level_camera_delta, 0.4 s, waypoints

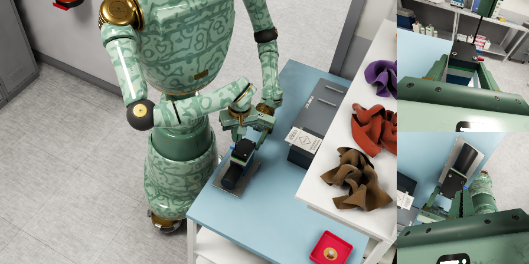R 134 1107 888, 1 100 0, -97 1 -26, 3. L 184 1196 935, -47 19 -86, -88 1 48, 63. Base. Camera 1296, 1 77 63, 100 -1 0

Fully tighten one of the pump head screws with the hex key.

R504501500501604500497 L500500500
